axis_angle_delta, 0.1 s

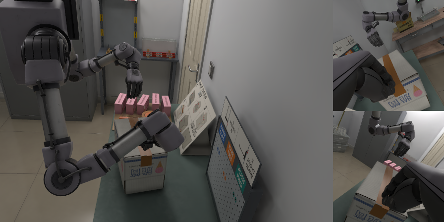R 339 -227 1145, -17 25 -95, 2 97 25, 0, tips 15 41 124, 21 51 125, 5 50 125, -11 51 121, -29 52 109. L 325 169 1146, -16 -27 -95, -8 96 -26, 0, tips 15 -41 124, 21 -51 125, 5 -50 125, -11 -51 122, -29 -52 109. Base. Camera 181 -982 1803, 25 81 -53, 97 -24 8

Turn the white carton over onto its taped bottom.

right position: 0.0 -0.1 -0.2; rotation: 1.00 -0.05 0.01 0.3; thumb: 0.0 0.3 -0.1; index: 0.0 -0.3 -0.1; middle: 0.0 -0.1 -0.1; ring: -0.1 0.1 0.0; little: 0.0 0.0 0.0
left position: 0.0 -0.1 -0.2; rotation: -1.00 0.05 0.00 0.4; thumb: 0.1 -0.4 -0.1; index: 0.0 0.2 -0.1; middle: 0.0 0.1 0.0; ring: 0.0 -0.1 0.0; little: 0.0 0.0 0.0
